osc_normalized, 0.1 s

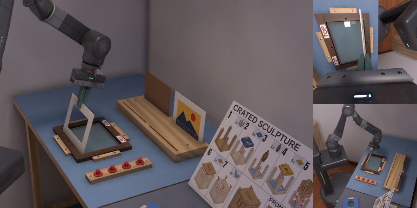R 405 -210 145, -23 20 -95, -72 62 31, 1. Base. Camera -983 -976 905, 85 30 -43, 34 -94 3

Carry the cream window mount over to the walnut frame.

[0.004, 0.000, -0.001, -0.005, 0.004, -0.006, 0.25, 0.000, 0.000, 0.000]
